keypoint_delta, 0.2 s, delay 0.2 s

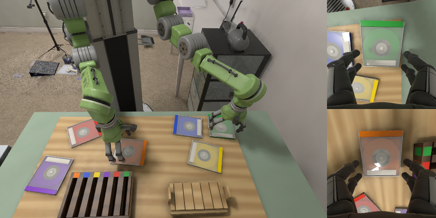R -145 607 340, 14 99 -1, -6 0 -100, 101, tips 18 -58 146, 18 58 147, -18 59 146, -18 -59 147. L 296 605 450, 1 99 14, 100 0 -10, 100, tips 18 59 147, 18 -58 147, -18 -59 147, -18 59 146. Base. Camera 662, 3 75 67, 100 -4 0

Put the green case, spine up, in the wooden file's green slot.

R500500501500500504499499495t500500500i500500500m500500500r500500500 L499500502505500499496500500t500500500i500500500m500500500r500500500 B500500500
